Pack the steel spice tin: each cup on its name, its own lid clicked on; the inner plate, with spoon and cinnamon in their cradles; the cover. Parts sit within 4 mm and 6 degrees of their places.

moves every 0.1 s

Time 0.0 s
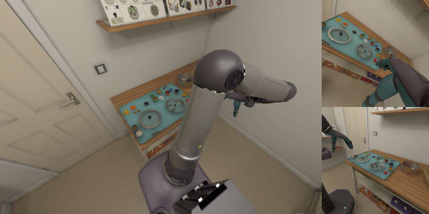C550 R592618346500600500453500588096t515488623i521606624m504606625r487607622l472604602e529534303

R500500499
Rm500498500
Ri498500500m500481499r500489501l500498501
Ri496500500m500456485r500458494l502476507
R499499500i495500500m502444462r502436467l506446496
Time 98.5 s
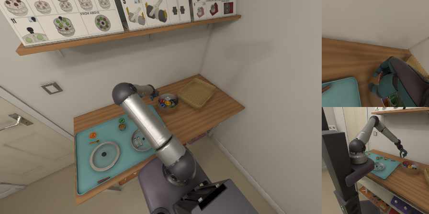C550 R481680426500600500524500597008t515531624i516564625m506543573r490540565l479540559e461575327

R437509460t500496501
R437510461500499500500i500501500
R437512461
R437512461500499500500
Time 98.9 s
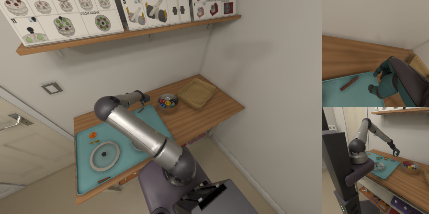C550 R458683412500600500524500597014t515526625i515566625m506543574r490540566l479540559e447581312

R437512461e466531449
R437512461500499500500e470532449
R437512461e474533450
R437512461500498500500e479532452
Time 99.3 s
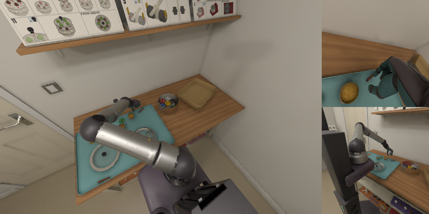C550 R438687400500600500523500597014t515526625i515566625m506543574r490540566l479540559e437590296

R437512461e483533455
R438512461e486534460
R443511464e490530464
R450509468e493526471
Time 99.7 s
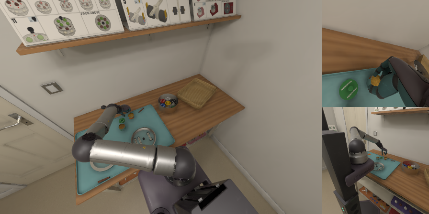C550 R419691389501600500521500598014t515526625i515566625m506543574r490540566l479540559e432600283

R466506478e496518482
Re498511490
hold
hold
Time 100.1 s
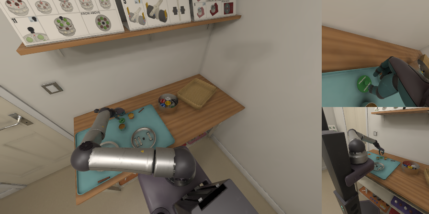C550 R410693384501600500521500598014t515526625i515566625m506543574r490540566l479540559e431605279

hold
R501512499
R501525500500499501500
R501534500
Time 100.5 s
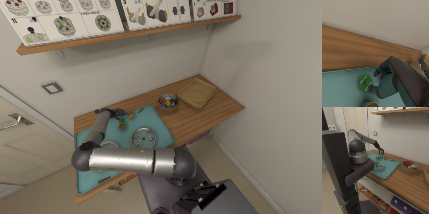C550 R410695384500600500521500598014t515526625i515566625m506543574r490540566l479540559e431606279

R501533500
R502523500
hold
R501504500500500500500
